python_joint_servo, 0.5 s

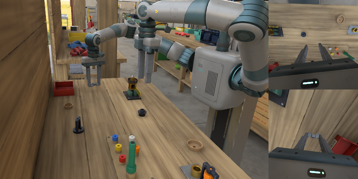R joints 121 47 -124 89 -69 81 -65, 642 -376 45, -1 0 -100, 99 14 -1, 51. L joints 132 22 -109 92 129 -88 63, 558 81 219, 0 0 -100, 0 100 0, 50. Torso joints 465. Base. Camera 972 817 494, -42 -83 -36, -90 43 5
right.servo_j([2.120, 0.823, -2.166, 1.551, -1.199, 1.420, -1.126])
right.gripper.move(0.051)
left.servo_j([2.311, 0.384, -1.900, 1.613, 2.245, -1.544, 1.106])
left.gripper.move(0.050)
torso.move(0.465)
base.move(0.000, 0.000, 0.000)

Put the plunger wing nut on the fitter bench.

right.servo_j([2.041, 0.837, -2.134, 1.506, -1.247, 1.399, -0.963])
right.gripper.move(0.041)
